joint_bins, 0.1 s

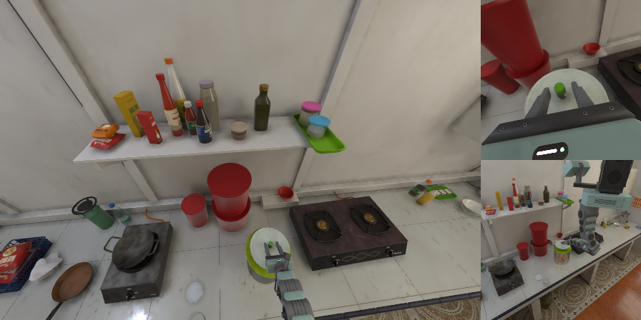R joints 57 -7 18 28 -146 10 1, 342 -402 357, 58 -58 -57, -71 -71 -1, 51. Torso joints 599. Base. Camera 273 -64 1253, 47 -56 -68, -77 -64 0

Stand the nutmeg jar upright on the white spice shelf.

125 129 127 127 127 127 127 118 128 128 128 128
